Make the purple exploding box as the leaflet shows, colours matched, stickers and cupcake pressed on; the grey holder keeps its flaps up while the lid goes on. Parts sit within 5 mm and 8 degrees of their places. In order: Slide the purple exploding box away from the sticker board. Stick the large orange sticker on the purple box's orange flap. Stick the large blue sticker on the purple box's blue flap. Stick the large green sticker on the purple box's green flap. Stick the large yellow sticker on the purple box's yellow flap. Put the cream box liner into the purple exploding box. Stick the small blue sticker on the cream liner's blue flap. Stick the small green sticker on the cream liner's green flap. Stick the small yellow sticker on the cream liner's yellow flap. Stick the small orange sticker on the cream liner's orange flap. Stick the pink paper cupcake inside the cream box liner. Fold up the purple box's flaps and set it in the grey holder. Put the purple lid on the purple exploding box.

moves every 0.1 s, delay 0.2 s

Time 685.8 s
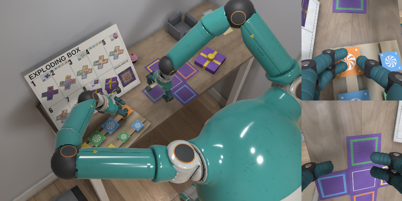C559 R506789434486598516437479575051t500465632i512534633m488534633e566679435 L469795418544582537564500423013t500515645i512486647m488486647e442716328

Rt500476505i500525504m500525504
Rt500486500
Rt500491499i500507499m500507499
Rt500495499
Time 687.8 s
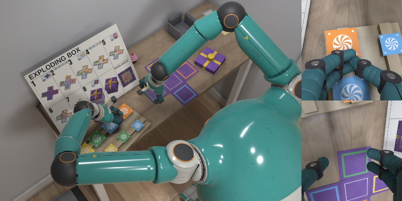C559 R497790433482596522438472573054t500457646i512529647m488529647e561685436 L465802411544582537564500423000t500504644i512498646m488497646e442718324

R492502499502500501500t500512500e496507502 L502504503
R492501499t500504499i500495499m500495499e497506502 L503504504i500501500
R492500499501500501500t500501500i500499500m500499500e497506502 L503504506
R492501499501500502500t500503500e497507503 L504503506m500498502
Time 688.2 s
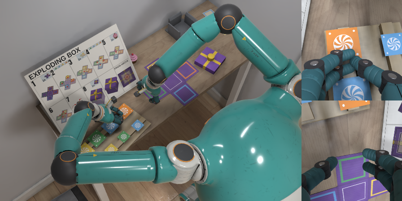C559 R493791432480595524439469573035t500471646i512523647m488524647e559688437 L465803412544582537564500423000t500506644i512497646m488498644e442718325

R492501499502500502500t500503500e496506500 L504503507t500499499
R492502499i500501500e495505497 L503503506
R492501499501500501500e495504497 L503503506i500501499m500497502
R492501499501500501500 L503503507m500496503
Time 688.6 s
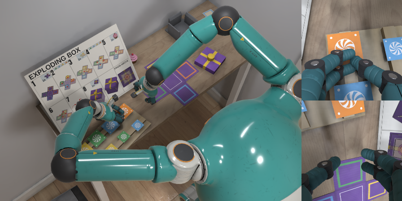C559 R490791431478594526440467572030t500475646i512522647m488522647e558691438 L466803414544582537564500423000t500506644i512497646m488500643e442719327

R492501499502500501500 L504503507t500499500
R493502499502500501500 L504503506i500501500
R492501499501500502500 L504503506m500495503
R494501500 L503503505
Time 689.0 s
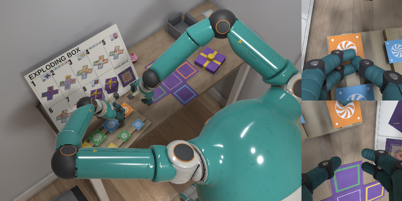C559 R486792431477593528440464572030t500475646i512523647m488522647e555692436 L467803416544582537564500423000t500507644i512498646m488501643e442719330

L502503504t500499499
Lm500494503
R500500500
R500500500
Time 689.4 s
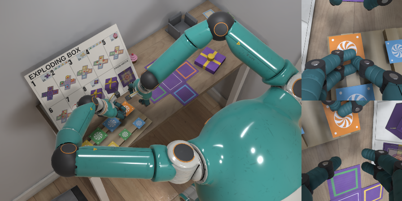C559 R484792430476593528441463571030t500475646i512523647m488522647e554693435 L468803418544582536564500423000t500508644i512498646m488501643e441719331

R499501498500499500500 L501500501
R496503496500497500500 L501497501t500499500
R495504495500496500500 L500495499502497498500
R495503495500497500500 L498495495503494497500m500496502
R495503495500497500500 L496496491505491495500
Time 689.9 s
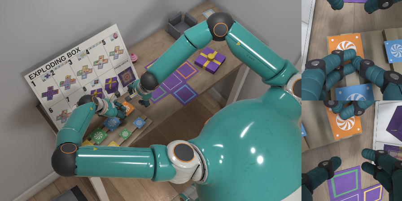C559 R483793429475593528439463570030t500475646i512523647m488522647e554694435 L468802418544582537564500423000t500507644i512498646m488499644e441719331

R495503494500496500500 L495497489506490494500m500500501
R495503494500496500500 L497500491505492495500m500501500
R495503495500496500500 L499504496502495497500
R495504495500496500500 L499506499501498499500
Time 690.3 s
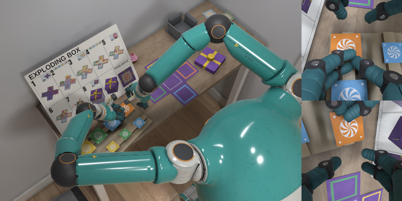C559 R481794427474593527435463567030t500475646i512523647m488522647e553696434 L466800415544576547573500432000t500507644i512498646m488495646e442719322

R495504495500497500500 L499506500m500502500
R495504495500497500500 L500505500t500499500
R496503495500496500500 L501506499m500501500
R497502496 L501507499
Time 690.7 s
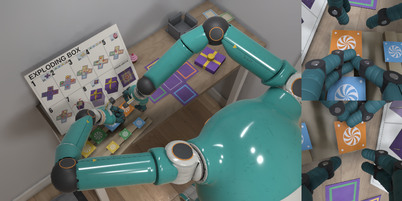C559 R479796425473593525432463563030t500475646i512523647m488522647e551698433 L466802414543574551576500435000t500507644i512498646m488496646e443720320

hold
hold
R499506501 Lm500500501
R499512501 Lt500498500
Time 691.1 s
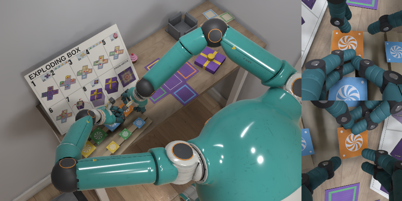C559 R478797423472593524430463560030t500475646i512523647m488522647e550699433 L466802414543574552576501435000t500507644i512498646m488498645e443720320

R500513501e496505496
R500510501
R499506500 Lt500498499
R499504501
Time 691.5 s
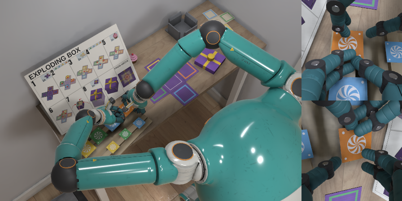C559 R478800423472593524430463561030t500475646i512523647m488522647e549701432 L466802414543574552576501435000t500507645i512498646m488498645e443720320

R499503501
R499502501
R498501502
R498500502
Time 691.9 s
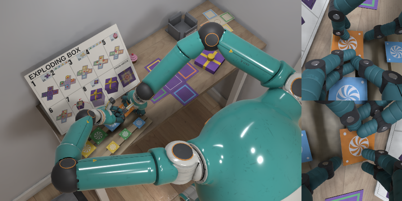C559 R478803423472593524430463561030t500475646i512523647m488522647e548702432 L466802414543574552576501435000t500507645i512498646m488498645e443720320

R498498502
R498496502
R498495502
R497495502t500501500
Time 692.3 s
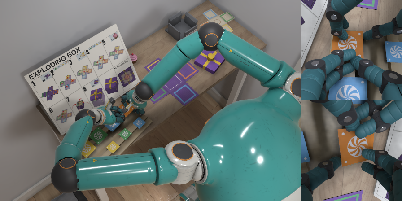C559 R477802424472593524430463560030t500475646i512523647m488522647e548703432 L466802414543574552576501435000t500507645i512498646m488498645e443720320

R497496502
R497497501 Lt500498500
R498498501
hold
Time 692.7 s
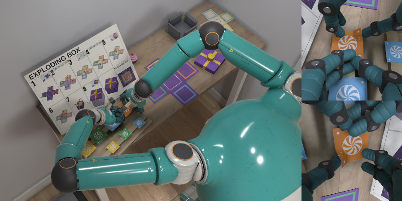C559 R476800425472593524430463560030t500476646i512523647m488522647e549702433 L466802414543574552576501435000t500507645i512498646m488498645e443720320

hold
Lt500498499
Rt500504500i500496500m500496500
R500501499t500505500i500495500m500495500
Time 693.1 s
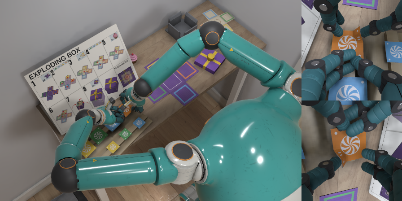C559 R476800425472593524430463560030t500476646i512523647m488522647e549702433 L466802414543574552576501435000t500507645i512498646m488498645e443720320

R501502499t500505500i500495500m500495500 Lt500498499
R501503499t500505500i500495500m500495500
R501503499t500505500i500495500m500495500
R501503499t500505500i500495500m500495500
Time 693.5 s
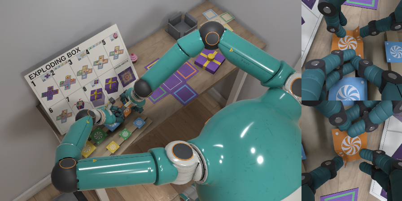C559 R476800425472593524430463560021t500480646i512519647m488518647e549702433 L466802414543574552576501435000t500506645i512498646m488498645e443720320

R501502499t500505500i500495500m500495500
R501502499t500505500i500495500m500495500
R501502499t500505500i500495500m500495500 Lt500497499
Rt500505500i500495500m500495500
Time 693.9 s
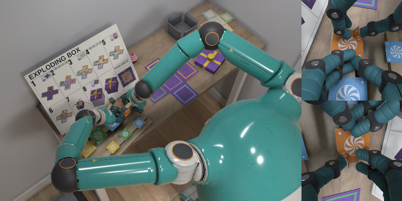C559 R477801424472593524430463561010t500486646i512513647m488513647e549702433 L466802414543574552576501435000t500506645i512498646m488498645e443720320

Rt500505500i500495500m500494500
R499499500t500501499i500499499m500499499
Rt500506497i500495498m500495498
R499499500t500513493i500491495m500490495
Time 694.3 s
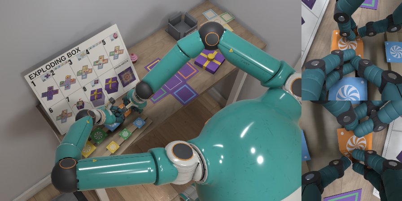C559 R477802424472593524430463560000t500491646i512508647m488507647e549702433 L466802414543574552576501435000t500506645i512497646m488498645e443720320

Rt500519490i500486493m500486493
R500498500
Ri500487494
hold
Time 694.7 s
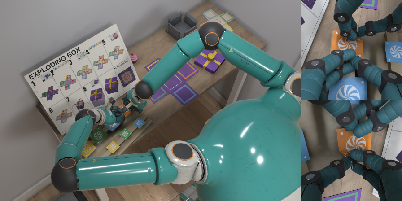C559 R477802424472593524430463560000t500493645i512506646m488506646e549702433 L466802414543574552576501435000t500506645i512497646m488498645e443720320

hold
hold
R500497500
R500496500
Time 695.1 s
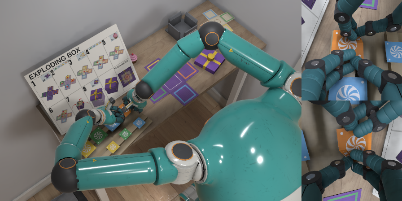C559 R477801424472593524430463560000t500493645i512506646m488506646e549702433 L466802414543574552576501435000t500506645i512497646m488498645e443720320

hold
R500496500
hold
hold
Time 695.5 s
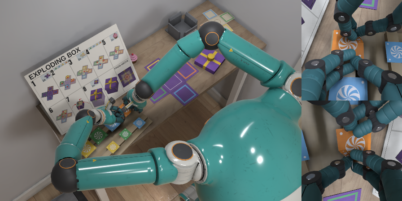C559 R477801424472593524430463560000t500493645i512506646m488506646e549702433 L466802414543574552576501435000t500506645i512497646m488498645e443720320

Lt500498499
hold
hold
R500496500 L501507498
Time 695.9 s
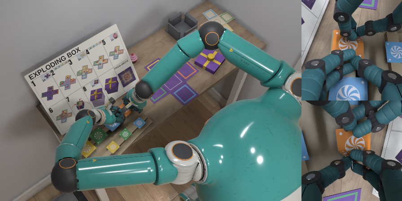C559 R477801424472593524430463560000t500493645i512506646m488506646e549702433 L466802414543574552576501435000t500506645i512497646m488498645e443720320

R500495500 L501508498
R500494500 L501509497
L501510497
hold
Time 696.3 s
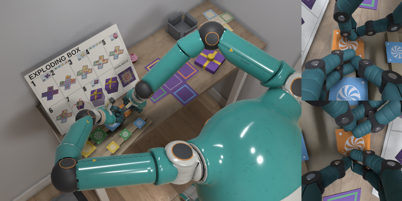C559 R477801424472593524430463560000t500493645i512505646m488506646e549702433 L466802414543574552576501435000t500507645i512497646m488499644e443720320

hold
hold
R500494500 L501510497
L501511497
R500493501 L501512497t500498499m500498502
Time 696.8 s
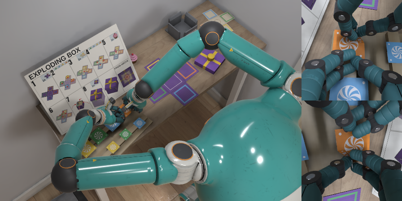C559 R477801424472593524430463560000t500493645i512505646m488505646e549702433 L466803414543574552576501435000t500507645i512498646m488499644e443720320

L501513496
R500493501 Lm500497502
hold
hold
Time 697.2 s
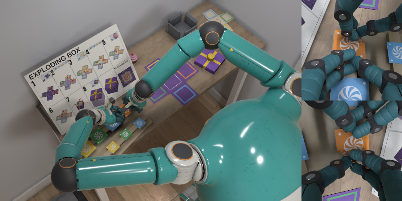C559 R477800424472593524429463560000t500492645i512505646m488505646e549702433 L466803415543573552576501435000t500507645i512498646m488500643e442720321

Rt500522487i500486492m500485492 Lt500498499
Rt500527482i500481489m500481489
Rt500528482i500480489m500480489
Rt500529481i500479488m500479488 Lm500496503
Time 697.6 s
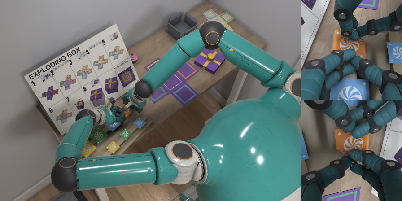C559 R477800424472593524429463560000t500492645i512505646m488505646e549702433 L466803415543573552576501435000t500507645i512498646m488500642e442721321

hold
Lt500499499
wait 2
R500493501 L501513496
L501514496
R500492501 L501514495
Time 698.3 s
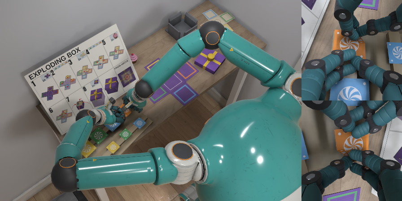C559 R477800424472593524430463561000t500492645i512504646m488504646e549702433 L466803415543573552576501435000t500507644i512498646m488500642e442721321

hold
hold
hold
R500492501 L501514495
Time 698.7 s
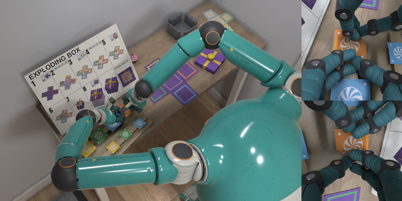C559 R477800423472593524429463560000t500492645i512504646m488504646e549702433 L466803415543573552576501435000t500508644i512498646m488501641e442721321

R500491501 L501515495
Lt500499500m500494505
R500490501 L501516494m500494505
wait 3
L501516494
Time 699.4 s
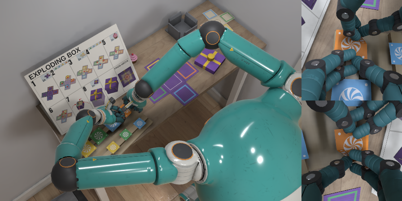C559 R477800423472593524429463560000t500492645i512504646m488503646e549702433 L466803415543573553576501435000t500508645i512498646m488502640e442721321

R500490502 L501517494
R500490501
L501518493m500493506
Lm500492506
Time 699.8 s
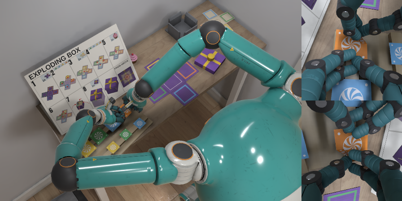C559 R477799423472593524429463560000t500492646i512503646m488500644e549701433 L466803415543573553576502436000t500508645i512498646m488502640e442721321

hold
hold
hold
hold
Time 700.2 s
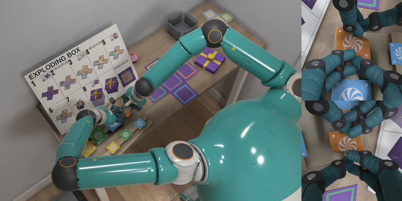C559 R477796424471592525430462560000t500495644i512500643m488500644e550700433 L466803415543573553576502436000t500508645i512498646m488502640e442721321

Lt500499499
R499501500
hold
R498501500t500526483m500483490
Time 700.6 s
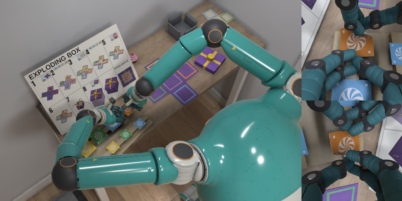C559 R477797424471593524430462560000t500495644i512500644m488500644e550700433 L466803415543573553576502436000t500508645i512498646m488502640e442721321

Lt500499500m500492506
R498502500
R498501501i500483491
hold
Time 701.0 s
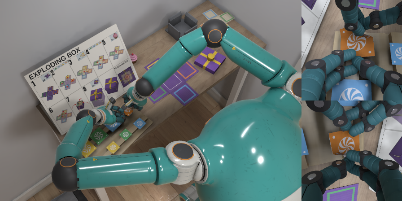C559 R477797424471593524430462560000t500496644i512500644m488500644e550700433 L466803415543573553576502436000t500509644i512498646m488502640e442721321

hold
R498501500 L500513497499500500500
Ri500483490 L501508499500500500500
L501505499
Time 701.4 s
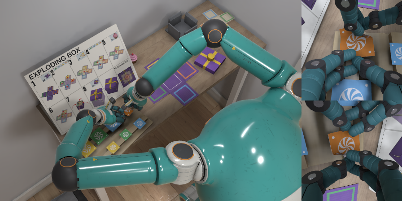C559 R477797424471593524430462560000t500496644i512500644m488500644e550700433 L466803415543573553576502436000t500509644i512498646m488502640e442721321

L501502499
L500499500
L500495500
L498492498
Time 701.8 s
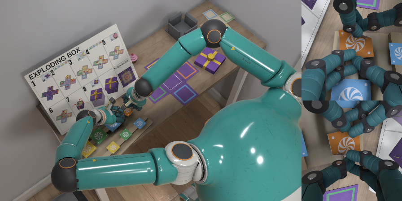C559 R477797424472593524430463560000t500496644i512501644m488500644e550700433 L466803415543573553577502436000t500509645i512498646m488501641e442721321

L495490494m500498501
L492490491t500492496i500506497m500506498
L491491490t500485492i500511494m500512495
L494496493t500485492i500512494m500513495
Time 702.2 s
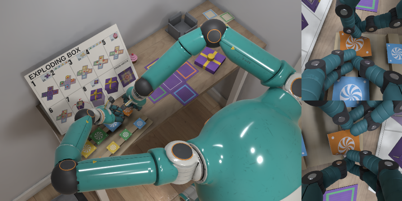C559 R477797424472593524430463560000t500496644i512501644m488500644e550700433 L465800414543573553577502436000t500508644i512498646m488495645e443720318

Lt500493497i500506497m500506498
Lt500501500i500501500m500499500
Lt500503501i500498501m500497501
hold
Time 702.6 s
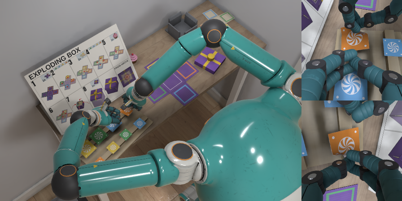C559 R477797424472593524430463560000t500496644i512501644m488500644e550700433 L462797411543573553577502436000t500505643i512500645m488499645e444719315

L500500500
R500500500
R500499500 L500499500
L499499499m500501500
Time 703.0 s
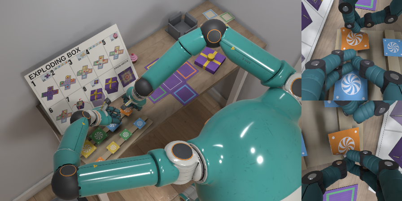C559 R477797424472593524430463560000t500496644i512501644m488500644e550700433 L462797411543573553576502436000t500507644i512498646m488496646e444719315

R500498500 L499499498
R500497500 L498498498i500501500
R500496500 L498497498
R500496500 L497496497
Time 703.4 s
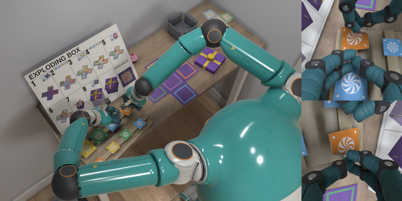C559 R477796424472593524430463560000t500496644i512501644m488500644e550700433 L462797411543573553576502436000t500507644i512498646m488497646e444718314

R500495500 L497496497t500499501
R500494500e501495497 L497496496m500501500
R500494500 L497495496t500499500
R500494500 L497495496
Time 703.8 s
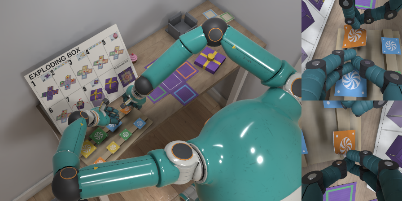C559 R477794424472593524430463561000t500496644i512501644m488500644e551699434 L461795409543573553577502436000t500508644i512499646m488497646e445718313

R500494500 L496495496
R500494500 L496495496
R500494500 L497495497
R500495500 L498496498
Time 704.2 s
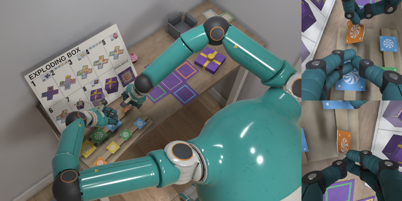C559 R477791424472593524430463560000t500496644i512501644m488500644e552697433 L459793408543573553577502436000t500507644i512498646m488497646e446717310

Lt500499500
hold
hold
hold
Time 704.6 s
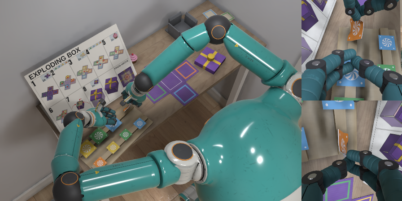C559 R477789424472593524430463560000t500496644i512501644m488500644e552696433 L459791407543573553577502436000t500507644i512498646m488497646e446717309

hold
R501500500
hold
R501500500
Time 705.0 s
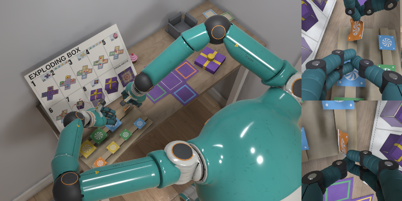C559 R477789424472593524430463560000t500496644i512501644m488500644e552696433 L459791407543573553576502436000t500507645i512498646m488497646e446717309

hold
hold
R500497500
R500493500
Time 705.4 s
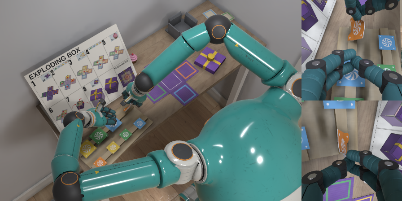C559 R477789424472593524430463560000t500496644i512501644m488500644e552696433 L459791407543573553576502436000t500507645i512498646m488497646e446717309

R500491500
R500491500
R502491502
R504490505
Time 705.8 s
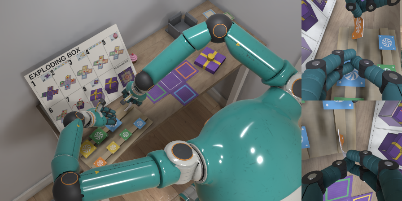C559 R477787424471593524430462560000t500496644i512501644m488500644e553694434 L459791407543573553576502436000t500507645i512498646m488497646e446717309

R508493508500501500500
R512497511e509491506 L500500500500500501500
R514500514500501500500e510491507 L501501499498499503500
R515500514e511493510 L501501498497499506500
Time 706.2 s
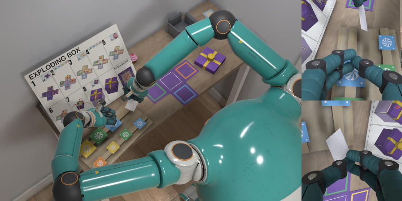C559 R479783426472593524430463561000t500496644i512501644m488500644e556692436 L459791407543573553576502436000t500507645i512498646m488497646e446717309

R517501515500501500500e513497516 L501501498497499508500
R519501518500502500500e515500521 L501501499497498508500
R522502521500502499500e517499521 L502501499496498508500
R524502523500502499500 L501501499496498508500
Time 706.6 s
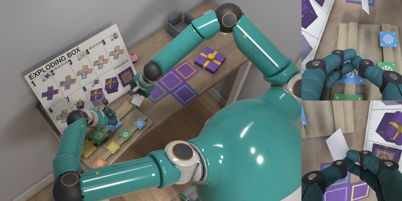C559 R486783432472593525431462562000t500496644i512501644m488500644e561689440 L459792406536578551577506436000t500507645i512498646m488497646e447716308

R525503524500502500500 L501501498497499507500
R525503524500502500500e522499520 L502500499497499507500
R525503524500502500500e524504524 L501500499497498508500
R525503524500502500500 L501501499497498508500
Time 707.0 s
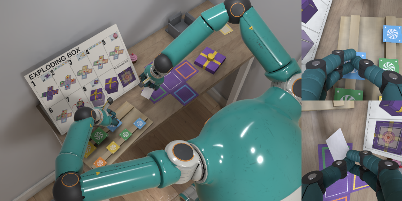C559 R496784442473593526433462564000t500496644i512501644m488500644e569687449 L459792405526584547577511438000t500507645i512498646m488497646e447715308

R525502524500502500500 L501501499496499507500
R525502524500502499500 L501501499496499507500
R525502524500502499500 L501501498497498508500
R525503524500502500500e529507519 L502501498497498508500
